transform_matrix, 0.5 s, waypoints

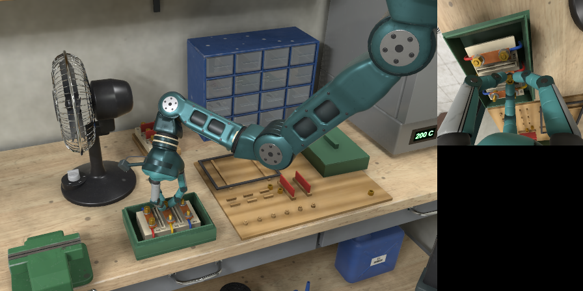R 529 127 75, 1 0 -100, 25 -97 1, 12, tips 0 -15 151, 13 7 151, -11 7 152. Base. Camera -112 836 833, 48 -70 -53, -82 -57 2
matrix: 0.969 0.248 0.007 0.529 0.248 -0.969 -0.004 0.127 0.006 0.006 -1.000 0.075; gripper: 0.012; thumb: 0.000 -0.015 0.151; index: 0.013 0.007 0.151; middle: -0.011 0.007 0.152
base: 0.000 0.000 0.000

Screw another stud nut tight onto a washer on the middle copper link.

matrix: 0.968 -0.252 -0.001 0.529 -0.252 -0.968 -0.003 0.128 -0.001 0.003 -1.000 0.076; gripper: 0.000; thumb: 0.000 -0.003 0.145; index: -0.003 -0.001 0.142; middle: 0.007 -0.004 0.140
